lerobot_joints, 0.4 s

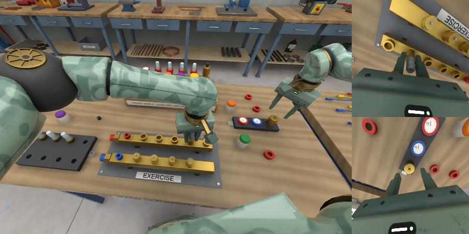R joints 123 86 -125 99 -119 98 -128, 393 -516 983, 0 1 -100, 94 35 0, 52. L joints 104 -13 -108 83 124 -86 113, 368 -133 963, 1 1 -100, 10 100 1, 26. Torso joints 349. Base. Head -14 50. Camera 137 -20 1381, 62 -15 -77, -24 -97 0
{"right_j1.pos": 123.0, "right_j2.pos": 86.0, "right_j3.pos": -124.9, "right_j4.pos": 99.2, "right_j5.pos": -118.9, "right_j6.pos": 97.7, "right_j7.pos": -127.7, "right_grip.pos": 48, "left_j1.pos": 103.7, "left_j2.pos": -13.5, "left_j3.pos": -107.9, "left_j4.pos": 83.1, "left_j5.pos": 124.2, "left_j6.pos": -85.8, "left_j7.pos": 113.4, "left_grip.pos": 23, "t1.pos": 348.5, "forward.pos": 0.0, "left.pos": 0.0, "turn_left.pos": 0.0, "pan.pos": -13.8, "tilt.pos": 49.9}

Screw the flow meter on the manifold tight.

{"right_j1.pos": 123.0, "right_j2.pos": 85.9, "right_j3.pos": -124.9, "right_j4.pos": 99.3, "right_j5.pos": -118.9, "right_j6.pos": 97.7, "right_j7.pos": -127.6, "right_grip.pos": 48, "left_j1.pos": 96.5, "left_j2.pos": -11.7, "left_j3.pos": -100.6, "left_j4.pos": 83.1, "left_j5.pos": 119.9, "left_j6.pos": -96.1, "left_j7.pos": 65.9, "left_grip.pos": 15, "t1.pos": 348.6, "forward.pos": 0.0, "left.pos": 0.2, "turn_left.pos": 0.0, "pan.pos": -13.7, "tilt.pos": 49.9}
